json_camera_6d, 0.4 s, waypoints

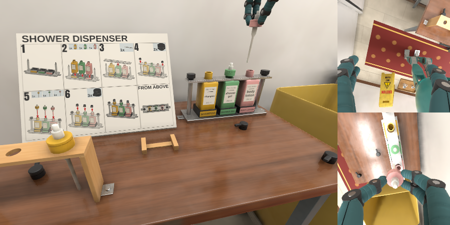R 247 -261 429, -1 89 46, -5 -46 89, 24, tips 0 -20 145, 12 21 146, -12 20 146. L -445 -53 -88, 0 89 46, 89 -21 40, 126, tips 0 75 145, 12 -74 147, -12 -74 147. Base. Head -27 27. Camera 265, 0 -89 -45
{"right": {"position": [0.247, -0.261, 0.429], "rotation": [-0.999, 0.010, -0.051, -0.050, -0.457, 0.888], "gripper": 0.024, "thumb": [0.000, -0.020, 0.145], "index": [0.012, 0.021, 0.146], "middle": [-0.012, 0.020, 0.146]}, "left": {"position": [-0.445, -0.053, -0.088], "rotation": [-0.454, -0.405, 0.794, 0.891, -0.208, 0.404], "gripper": 0.126, "thumb": [0.000, 0.075, 0.145], "index": [0.012, -0.074, 0.147], "middle": [-0.012, -0.074, 0.147]}, "base": [0.000, 0.000, 0.000], "head": [-0.471, 0.472]}

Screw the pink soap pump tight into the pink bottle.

{"right": {"position": [0.272, -0.259, 0.450], "rotation": [-0.998, 0.016, -0.053, -0.054, -0.462, 0.885], "gripper": 0.010, "thumb": [0.000, -0.006, 0.139], "index": [0.012, 0.011, 0.142], "middle": [-0.012, 0.009, 0.143]}, "left": {"position": [-0.445, -0.052, -0.088], "rotation": [-0.454, -0.405, 0.793, 0.891, -0.207, 0.405], "gripper": 0.126, "thumb": [0.000, 0.075, 0.145], "index": [0.012, -0.074, 0.147], "middle": [-0.012, -0.074, 0.147]}, "base": [0.000, 0.000, 0.000], "head": [-0.471, 0.472]}
